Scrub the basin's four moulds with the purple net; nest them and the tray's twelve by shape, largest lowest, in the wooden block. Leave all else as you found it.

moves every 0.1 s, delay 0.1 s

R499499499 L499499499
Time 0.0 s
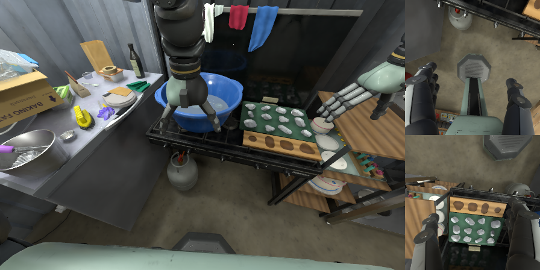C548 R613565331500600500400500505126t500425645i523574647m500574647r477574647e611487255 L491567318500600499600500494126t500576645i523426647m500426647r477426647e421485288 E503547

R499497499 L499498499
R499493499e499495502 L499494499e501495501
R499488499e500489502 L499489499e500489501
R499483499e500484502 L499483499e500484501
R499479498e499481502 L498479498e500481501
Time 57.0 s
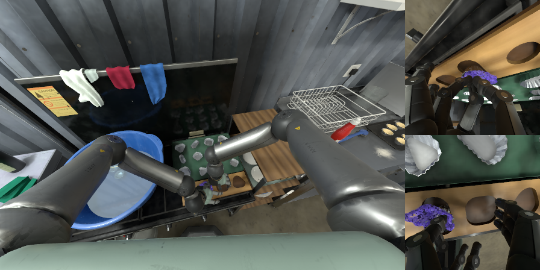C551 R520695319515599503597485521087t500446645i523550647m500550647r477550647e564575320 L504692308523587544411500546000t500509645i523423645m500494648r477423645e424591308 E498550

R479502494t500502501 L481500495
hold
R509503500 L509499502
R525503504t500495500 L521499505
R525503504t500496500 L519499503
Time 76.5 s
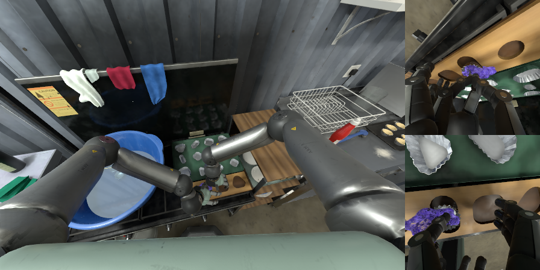C551 R519695318515599503597485521085t500447645i523550647m500550647r477550647e563575320 L504684306523587544411500546000t500505644i523423645m500496647r477423645e420591307 E498550

L501491497t500474483
L500497499
Lt500485493i500499500m500526484r500499500
L500500499i500495498r500495498
Lt500484492i500494497m500528482r500494497
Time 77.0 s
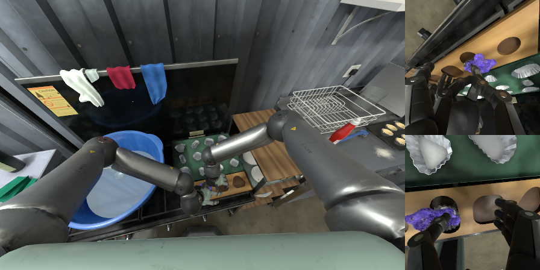C551 R519695318515599503597485521085t500447645i523550647m500550647r477550647e563575320 L504681305523587544411500546000t500505644i523422645m500495648r477422645e420591307 E498550

Lt500487493i500499499m500523485r500499499
Lt500492495i500507503m500517490r500507503
Rt500502501 L500497499t500493496i500507503m500515491r500507503
L500493499t500495496i500507503m500514492r500507503
L500491499t500501499i500507503m500505497r500507503
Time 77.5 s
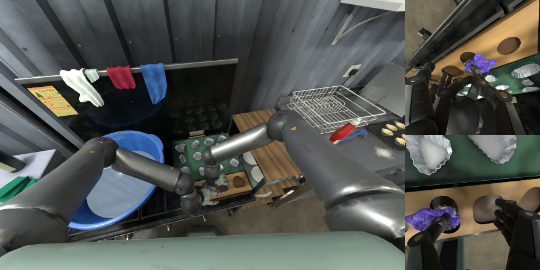C551 R519695318515599503597485521085t500448645i523550647m500550647r477550647e563575320 L504681305523587544411500546000t500506644i523424646m500494647r477424646e420592307 E498550

L501489500i500497499m500504498r500497499
L501491499i500490496r500490496
L500495499i500487494r500487494
Rt500501500 Li500489494r500489494
Li500492496r500492496
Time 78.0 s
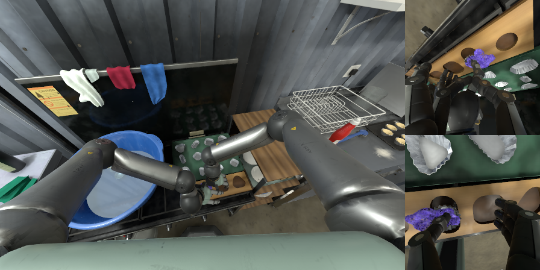C551 R519695318515599503597485521085t500448645i523550647m500550647r477550647e563575320 L504677305523587544411500546000t500508643i523416642m500494647r477416642e419593306 E498550

Li500495497r500495497
L501498499i500497498r500497498
L501494499
L501490499
L500489499e502498502
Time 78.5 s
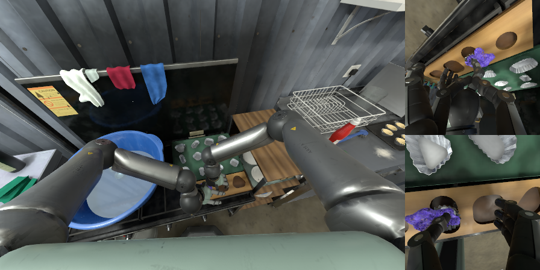C551 R519695318515599503597485521085t500448645i523550647m500550647r477550647e563575320 L504675305523587544411500546000t500508643i523410639m500494647r477410639e419593306 E498550

L500491499
Li500499500r500499500
L500498500t500499499
L500499500
Li500499499r500499499
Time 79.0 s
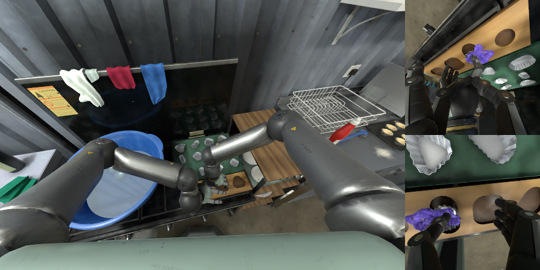C551 R519695318515599503597485521085t500448645i523550647m500550647r477550647e563575320 L504672305523587544411500546000t500508643i523409638m500494647r477409638e420593306 E498550

L500498499t500499500i500498498r500498498
Rt500500501 L500493499i500499499r500499499
L501490499i500501500r500501500
L501489499
L501491499
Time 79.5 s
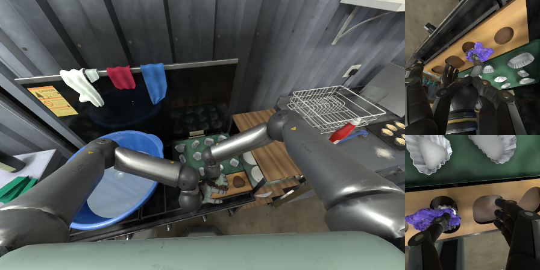C551 R519695318515599503597485521085t500448645i523550647m500550647r477550647e563575320 L504670305523587544411500546000t500508643i523409638m500494647r477409638e420593306 E498550

hold
L500498499
hold
hold
L501495499e502494504
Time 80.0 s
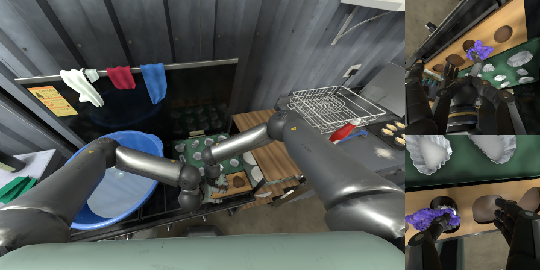C551 R519695318515599503597485521085t500448645i523550647m500550647r477550647e563575320 L504668305523587544411500546000t500508643i523409638m500494647r477409638e421593307 E498550

L501491499e506489508
L500489499e507486509
L500489500e506487509
Le504492505
L500498499
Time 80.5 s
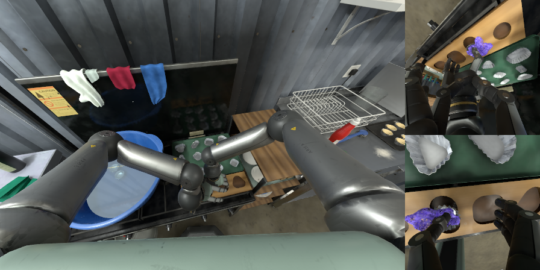C551 R519695318515599503597485521085t500448645i523550647m500550647r477550647e563575320 L504664305523587544411500546000t500508643i523409638m500494647r477409638e425587310 E498550

Rt500500499
L500499499
R502502499
R502498499 L500497499e500494503
R501493499t500500501 L501494499e503490506
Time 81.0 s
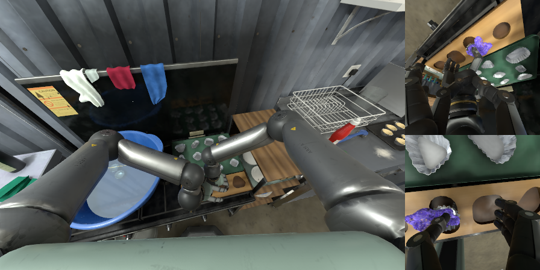C551 R519695318515599503596485521085t500447644i523550647m500550647r477550647e563575320 L504664305523587544411500546000t500508643i523409638m500494647r477409638e425587310 E498550

R500490499 L501493498e505488507
R500489499 L501493498e506487507
R500489499t500501500 L500493499e504486507
R500489500 L500494499500500500500e503487505
R500489500 L500496498e501492503
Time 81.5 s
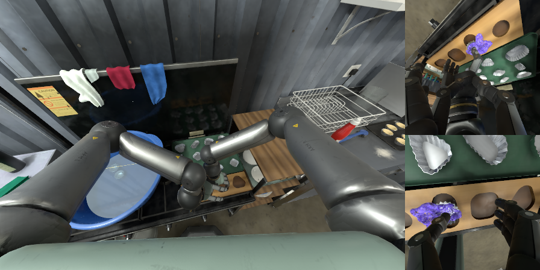C551 R519689318516599504596483521085t500448645i523550647m500550647r477550647e563572321 L504660305523587544411500546000t500508643i523409638m500494647r477409638e429579314 E498550

R500490499
R500494499 L500499499
hold
Lt500498500
R500499499
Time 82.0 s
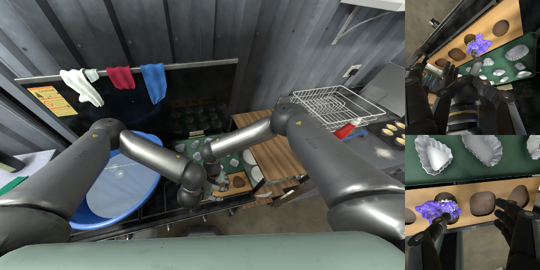C551 R519687318516599504596483521084t500448645i523550647m500550647r477550647e564570321 L504660305523587544411500546000t500508643i523409638m500494647r477409638e430579314 E498550

hold
hold
L500499498
L500499497
hold
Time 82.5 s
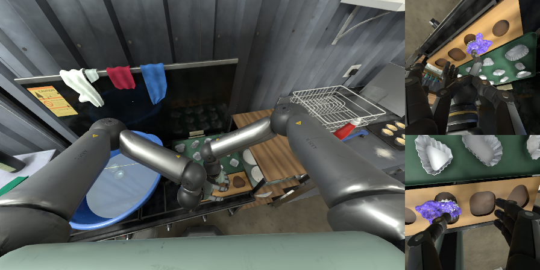C551 R519687318516599504596483521084t500448645i523550647m500550647r477550647e564570321 L504660305523587544411500546000t500508644i523409638m500494647r477409638e430579314 E498550

hold
Lt500499499
hold
R500494499
R500484499 L499498498e499493503
